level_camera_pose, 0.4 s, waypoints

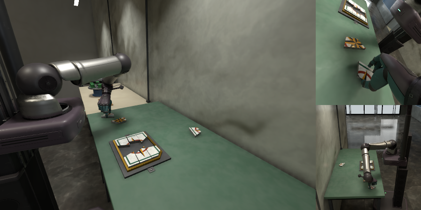R -339 406 904, 0 100 -1, 2 -1 -100, 27, tips 15 18 124, 15 76 125, 6 43 71, -10 40 63, -21 39 57. Base. Camera 425, 0 35 94, 100 0 0
R415602476500600499502499400027t500500500i500500500m500500500r500500500l500500500 B500500500

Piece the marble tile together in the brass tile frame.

R419594468500600498493498400012t502522495i503478495m500500496r500500496l500501497 B500501500
